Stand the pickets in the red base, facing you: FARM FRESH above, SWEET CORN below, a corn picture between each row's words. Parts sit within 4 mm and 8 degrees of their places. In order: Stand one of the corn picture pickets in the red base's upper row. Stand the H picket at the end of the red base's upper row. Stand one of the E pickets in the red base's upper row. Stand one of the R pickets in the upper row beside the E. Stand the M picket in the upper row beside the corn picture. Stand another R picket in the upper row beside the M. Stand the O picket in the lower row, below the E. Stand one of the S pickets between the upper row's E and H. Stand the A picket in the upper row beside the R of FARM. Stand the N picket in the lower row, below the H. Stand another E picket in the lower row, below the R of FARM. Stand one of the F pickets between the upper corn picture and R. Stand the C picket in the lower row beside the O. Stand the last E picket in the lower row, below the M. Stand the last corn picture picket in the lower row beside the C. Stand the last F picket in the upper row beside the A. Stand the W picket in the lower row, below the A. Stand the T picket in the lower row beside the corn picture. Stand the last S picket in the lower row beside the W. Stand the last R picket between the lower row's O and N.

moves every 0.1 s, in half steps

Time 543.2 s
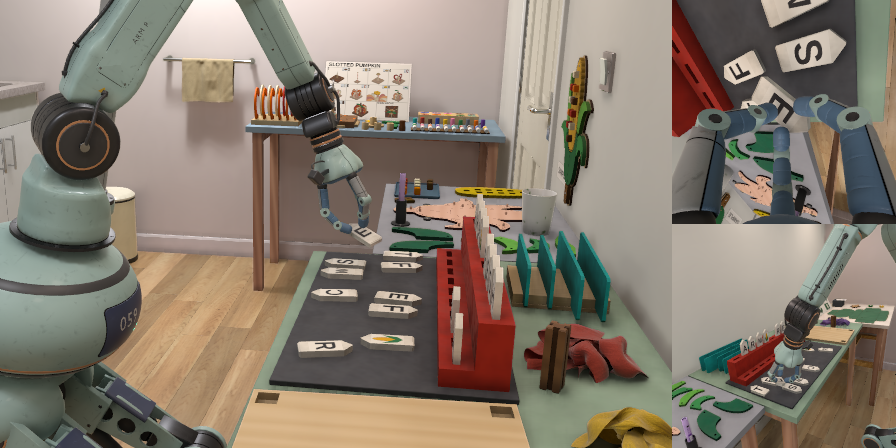C516 R512598593536593492452526584023t500484644i520508646m481508646e444472564

R538484454561560494500
R535494461561552489500
R526498473545536489500
R512500486525518492500
R504502495516510495500
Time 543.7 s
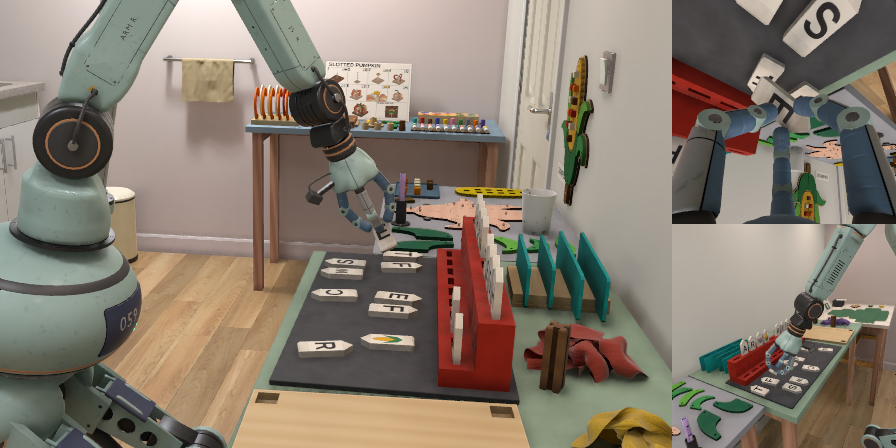C516 R520595585545588517491485599023t500484644i520508646m481508646e443470555

R506500494513510495500
R509500488510510494500
R508500490510510494500
R508500493512510493500
R508500493512510493500
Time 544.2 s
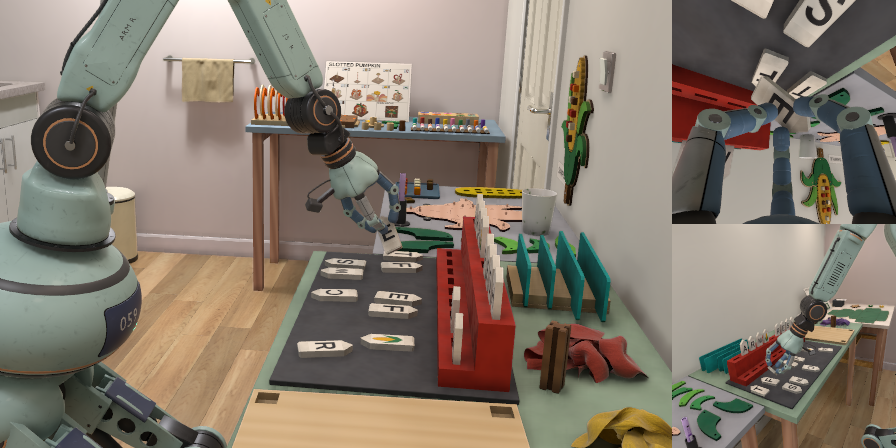C516 R522595583551583523499474597023t500484644i520508646m481508646e444471553

R505500492513510495500
R507500489516514492500
R520496474531530486500
R530492461544550480500
R537492457549564480500
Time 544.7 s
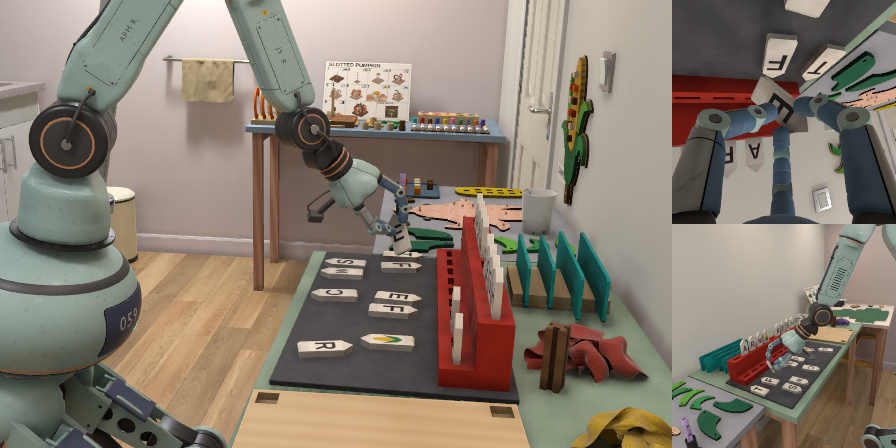C516 R527594577566570527518450585023t500484644i520508646m481508646e447472551

R539494460549568485500
R539498467549566489500
R538498470549566489500
R536500471548566487500
R536502474547564488500
